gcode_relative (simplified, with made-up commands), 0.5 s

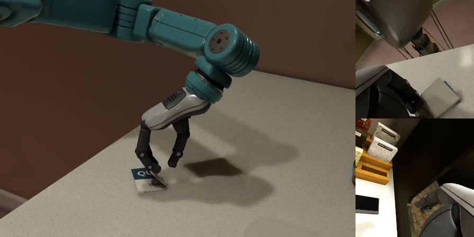R 484 52 213, 0 0 -100, 100 0 0, 96, tips 15 -12 123, 21 106 124, 4 106 125. L 176 495 48, -1 0 -100, 11 99 0, 15, tips 15 -32 124, 21 -62 125, 4 -62 125. Camera 855 221 470, -83 36 -42, 39 92 3

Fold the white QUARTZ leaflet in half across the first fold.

T2 G91 G1 X4.6 Y-6.9 Z-1.9 A0.0 B0.1 C-1.4 S14.8
